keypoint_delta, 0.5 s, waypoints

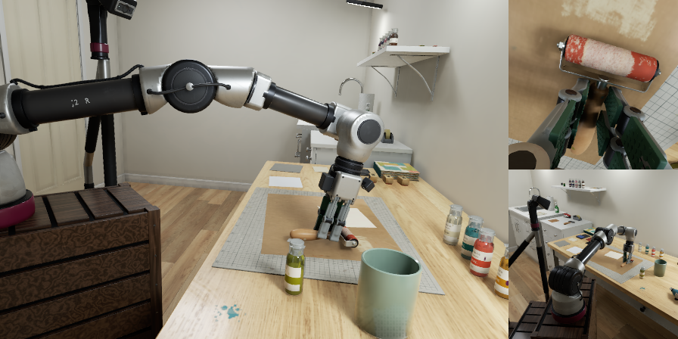R 186 317 750, -21 98 -1, 6 0 -100, 21. Camera 360, 1 23 97, 100 -4 0

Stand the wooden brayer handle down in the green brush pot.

R479376459551506481551506523
